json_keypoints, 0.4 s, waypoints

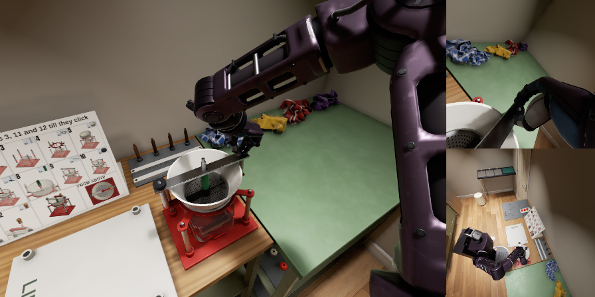R 500 -161 254, 0 0 -100, 47 -88 0, 19, tips 7 23 103, 20 53 104, 6 57 105, -8 33 52, -17 33 46. Base. Head -14 41. Camera 135 -22 594, 73 -18 -66, -24 -97 0
{"arm": {"points": [499.2, -160.9, 373.8, 490.5, -143.4, 253.8, 508.8, -177.9, 253.8], "thumb": [7.3, 23.2, 103.4], "index": [20.2, 52.7, 104.3], "middle": [6.4, 57.0, 105.4], "ring": [-7.8, 33.3, 51.6], "little": [-17.4, 32.9, 46.3]}, "base": [0.0, 0.0, 0.000], "head": [-0.244, 0.715]}

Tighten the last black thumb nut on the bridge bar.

{"arm": {"points": [498.2, -161.4, 375.1, 488.6, -143.4, 255.1, 507.6, -179.4, 255.1], "thumb": [7.4, 21.4, 103.4], "index": [20.1, 55.2, 104.7], "middle": [6.8, 59.1, 105.4], "ring": [-7.9, 33.4, 51.3], "little": [-17.6, 32.9, 46.4]}}
